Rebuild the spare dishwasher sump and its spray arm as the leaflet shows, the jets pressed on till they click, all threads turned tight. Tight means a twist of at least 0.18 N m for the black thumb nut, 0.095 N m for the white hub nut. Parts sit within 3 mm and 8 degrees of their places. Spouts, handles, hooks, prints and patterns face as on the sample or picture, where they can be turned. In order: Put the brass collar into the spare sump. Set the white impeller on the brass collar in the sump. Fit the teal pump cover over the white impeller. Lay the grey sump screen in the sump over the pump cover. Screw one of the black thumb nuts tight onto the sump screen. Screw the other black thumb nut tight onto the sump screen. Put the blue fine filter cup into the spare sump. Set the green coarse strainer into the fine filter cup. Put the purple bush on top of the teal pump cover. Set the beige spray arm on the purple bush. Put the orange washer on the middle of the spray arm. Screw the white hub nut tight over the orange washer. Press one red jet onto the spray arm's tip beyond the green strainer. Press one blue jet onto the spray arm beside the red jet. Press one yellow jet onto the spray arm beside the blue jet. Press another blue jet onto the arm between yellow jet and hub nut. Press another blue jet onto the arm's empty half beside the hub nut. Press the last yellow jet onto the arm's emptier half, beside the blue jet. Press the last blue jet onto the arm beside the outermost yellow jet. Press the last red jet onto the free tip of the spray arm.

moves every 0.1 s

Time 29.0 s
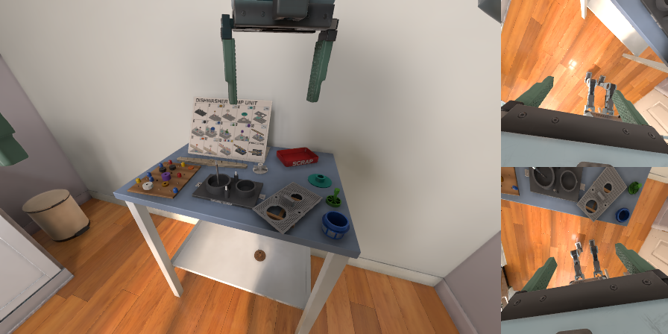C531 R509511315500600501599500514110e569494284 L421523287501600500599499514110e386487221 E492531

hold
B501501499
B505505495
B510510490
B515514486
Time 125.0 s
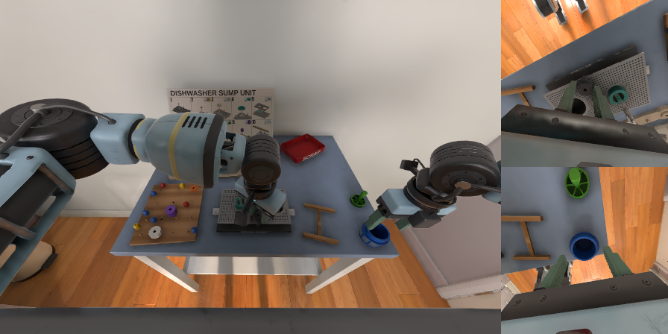C546 R587604297500600501600500498068e642541244 L506607306501600501421501562031e429539301 E500546

L500489500500478500500e501489499
L500496500500457500500
L500500500500448500500
L500501500500446500500
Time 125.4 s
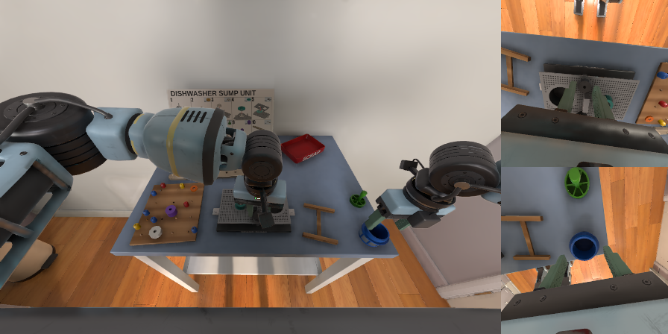C546 R587605297500600501600500498068e642541244 L506605306501600501400500505031e429537301 E500546

L500499500500446500500e503495500
L500500500500446500500
L500500500500446500500
L500500500500446500500e503497500
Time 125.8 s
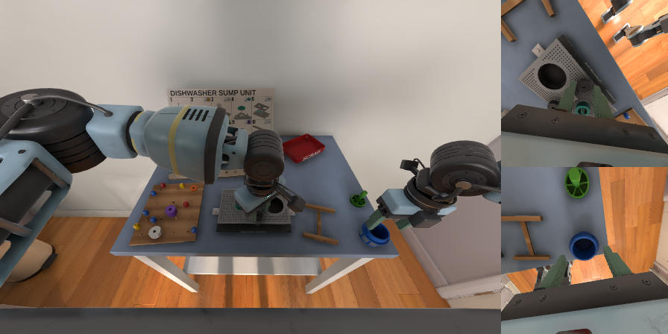C546 R587604297500600501600500498068e642541244 L506605306499600501428500431031e430536301 E500546

L500500500500446500500
L500500500500446500500e502496500
L500500500500446500500
L500500500500446500500
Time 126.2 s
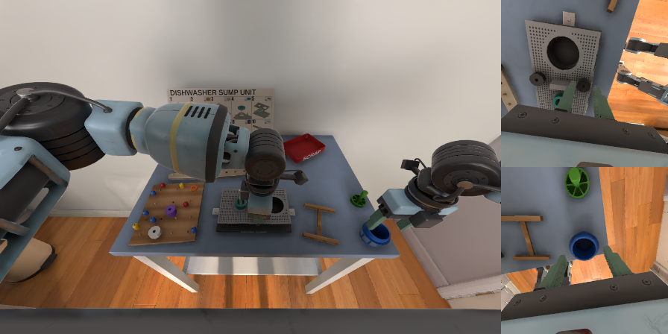C546 R587604297500600501600500498068e642541244 L506605306499600500500500400031e431534301 E500546

L500500500500446500500e502495499
L500500500500446500500
L500499500500446500500
L500501500500446500500e501497500
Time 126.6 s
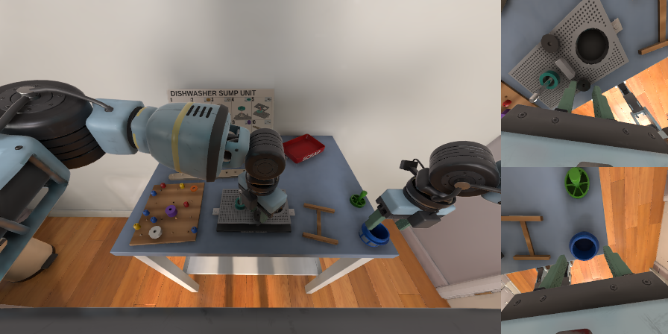C546 R587604297500600501600500498068e642541244 L506605306499600499572500431031e431533301 E500546

L500500500500446500500
L500500499500447500500e500494499
L499499500500446500500
L500500500500446500500
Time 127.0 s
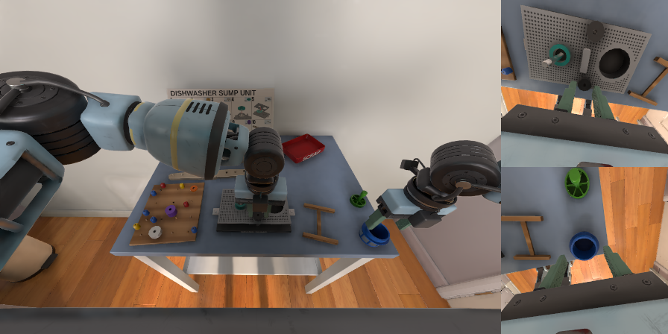C546 R587604297500600501600500498068e642541244 L506605306500600498600500504031e431531301 E500546

L500501500500446500500e500494499
L500500500501446500500
L500500500501446500500
L500502500500450500500e502494499
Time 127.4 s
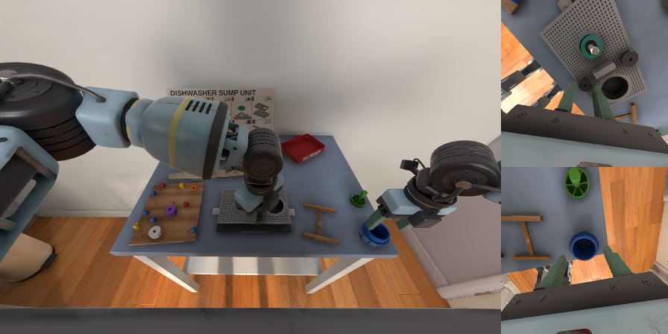C546 R587604297500600501600500498068e642541244 L506605306501600499566500575031e432528300 E500546

L500508500500469500500
L500514500500489500500
L500511500
hold
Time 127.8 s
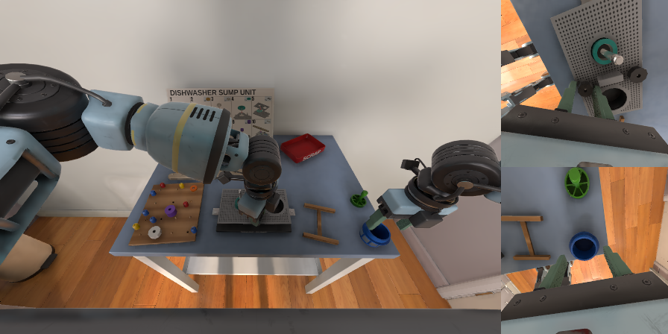C546 R587604297500600501600500498068e642541244 L506609306501600499552500586031e432529300 E500546

L500500500500500500500
L500500500500500500491
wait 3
L499500499500500500495
hold
hold
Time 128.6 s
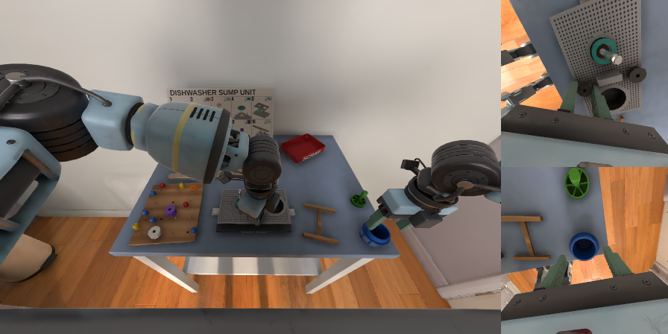C546 R587604297500600501600500498068e642541243 L506609306501600499552500586026e432529300 E500546

L499500499500522500500
L499500499499545500500e499503500
L499500499499554500500
L499500499500555500500
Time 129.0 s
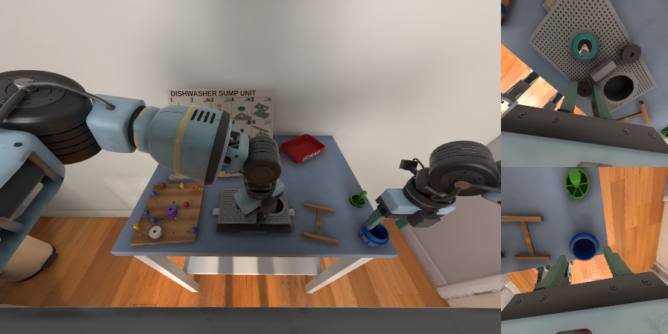C546 R587605298500600501600500498068e642541244 L506610306501600499587500549026e432531301 E500546

L500500499500554500500
L500500499500554500500e501504501
L500500500500555500500
L500500500500555501500
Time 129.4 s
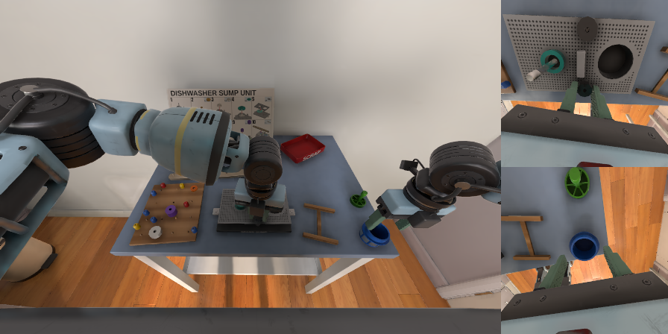C546 R587604297500600501600500498068e642541244 L506609306500600499595500470026e432533301 E500546

L501500499500554501500e502504501
L501500499500554501500
L501500499500554501500e502501500
L501500499500554500500
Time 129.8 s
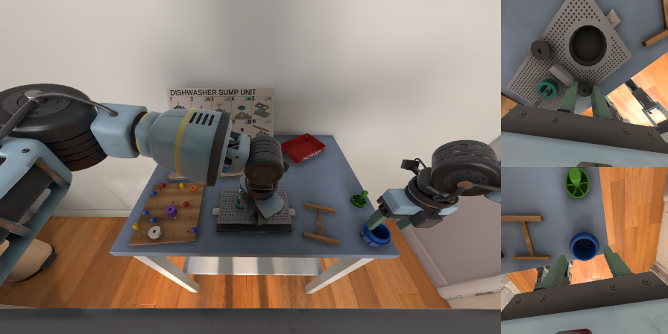C546 R587604297500600501600500498068e643541244 L506609306498600500544500410026e432535301 E500546

L501500499500554500500e501501500
L501500499500554500500
L502500498500554500500
L501499498500555500500e501501500
